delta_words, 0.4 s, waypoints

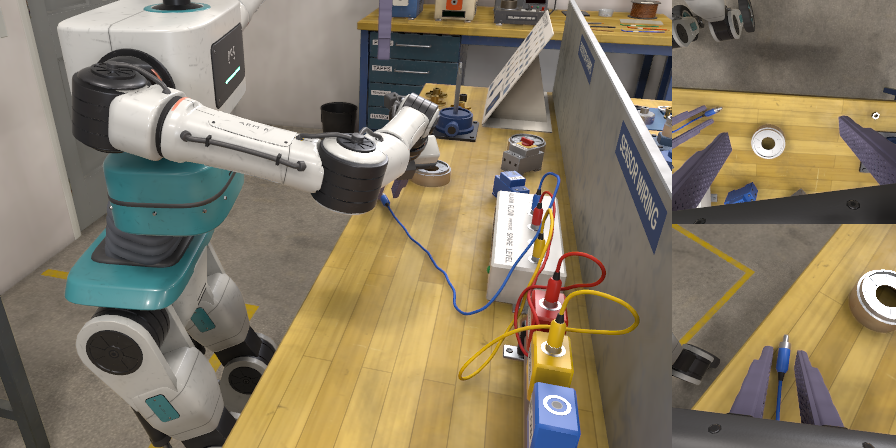R 106 513 1089, -11 81 58, 98 0 19, 27. L 104 264 1299, 0 100 0, 7 0 100, 128. Base. Camera 548, 0 48 88, 100 0 0

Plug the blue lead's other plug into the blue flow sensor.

R left 1 down 16 away 7 tipaway 0 L right 0
